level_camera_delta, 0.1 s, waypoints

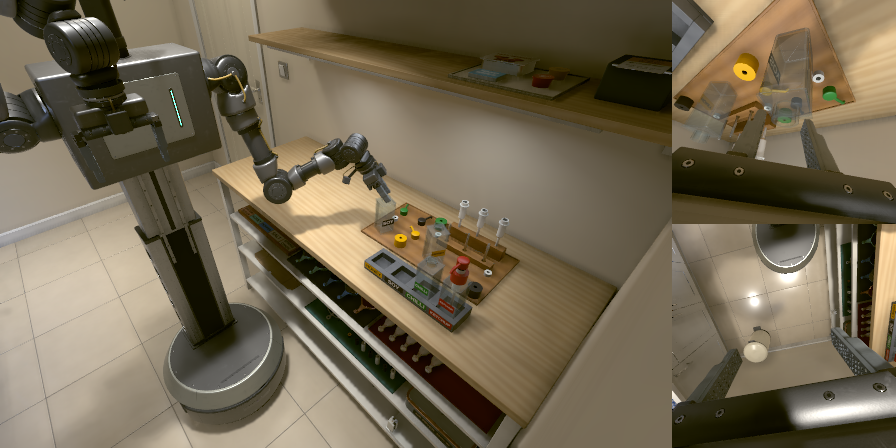R -399 309 599, 0 100 0, 74 0 67, 110. L 164 660 1016, 55 83 -5, 10 0 100, 44. Base. Camera 819, -1 61 79, 100 2 0

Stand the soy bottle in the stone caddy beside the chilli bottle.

R501501500 L499505501500500500500 B500500500
